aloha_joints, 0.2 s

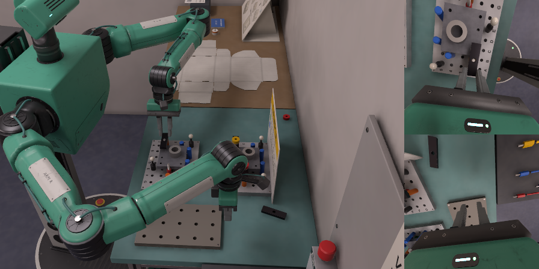R joints 87 40 -81 87 -93 97 -144, 662 -243 974, 0 0 -100, 18 -98 0, 25. L joints 91 41 -94 139 84 -73 18, 370 79 941, 4 -25 -97, -99 -17 0, 21. Torso joints 598. Camera 790 -939 1886, -20 72 -66, 97 24 -3
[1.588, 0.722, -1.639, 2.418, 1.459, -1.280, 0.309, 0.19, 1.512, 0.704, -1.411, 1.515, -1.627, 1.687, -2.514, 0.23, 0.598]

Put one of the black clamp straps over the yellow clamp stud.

[1.577, 0.725, -1.648, 2.417, 1.440, -1.275, 0.307, 0.00, 1.512, 0.704, -1.411, 1.515, -1.627, 1.687, -2.514, 0.23, 0.598]
